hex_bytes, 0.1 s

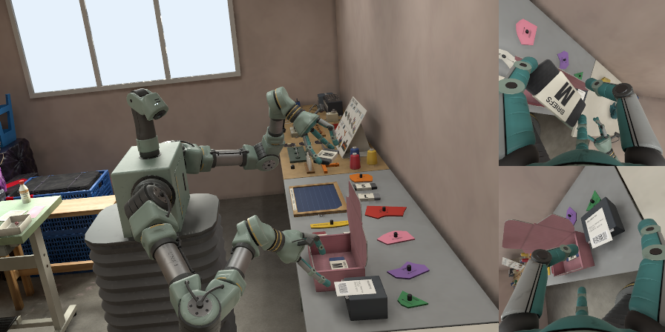R 121 722 1257, 74 57 35, -52 82 -25, 117, tips 0 -15 146, 80 46 142, -80 47 142. L 223 502 1594, 68 66 -33, 59 -75 -30, 99, tips 0 15 146, 68 -39 146, -69 -39 147. Base. Camera 934, -3 32 95, 99 11 0

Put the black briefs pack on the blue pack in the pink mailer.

7FF7F88197F58017FF2E68008008008008008008008008008188018178067F97F86808008008008008008008008008008088067FE
